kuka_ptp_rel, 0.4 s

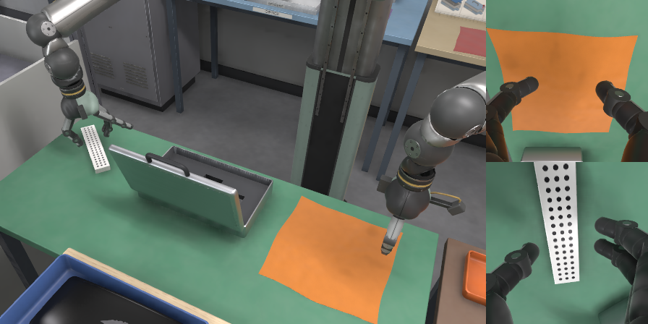R joints 48 48 -46 41 -80 -22 -71, 514 -523 58, -8 6 -100, -79 61 10, 56, tips 0 -38 145, 23 35 146, 0 35 146, -23 101 130. L joints 64 43 -75 83 -83 -19 -56, 547 281 134, 1 1 -100, 100 -5 1, 58, tips 0 39 145, 23 -103 129, 0 -37 146, -23 -103 129. Torso joints 901. Base. Camera 1161 226 799, -68 -30 -67, -43 90 3

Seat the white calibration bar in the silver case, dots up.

R: PTP_REL {A1 0.46, A2 -1.61, A3 -1.04, A4 -3.85, A5 2.10, A6 0.46, A7 -2.60}
L: GRIP(58.7)
